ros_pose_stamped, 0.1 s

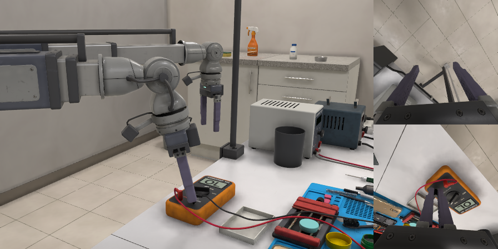R 519 -275 55, 22 -8 -97, 34 94 0, 8. L 793 170 49, 0 0 -100, 0 100 0, 80. Camera 251 -856 376, 39 88 -27, 91 -41 0
right_pose: {position: {x: 0.5191, y: -0.2747, z: 0.0551}, orientation: {x: 0.172, y: 0.978, z: -0.022, w: 0.114}}
right_gripper: {position: 0.0082}
left_pose: {position: {x: 0.7930, y: 0.1704, z: 0.0486}, orientation: {x: 0.000, y: -1.000, z: 0.000, w: 0.000}}
left_gripper: {position: 0.0800}

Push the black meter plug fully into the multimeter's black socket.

right_pose: {position: {x: 0.5191, y: -0.2746, z: 0.0476}, orientation: {x: 0.172, y: 0.978, z: -0.022, w: 0.113}}
right_gripper: {position: 0.0001}
left_pose: {position: {x: 0.7927, y: 0.1696, z: 0.0411}, orientation: {x: 0.000, y: -1.000, z: 0.000, w: 0.000}}
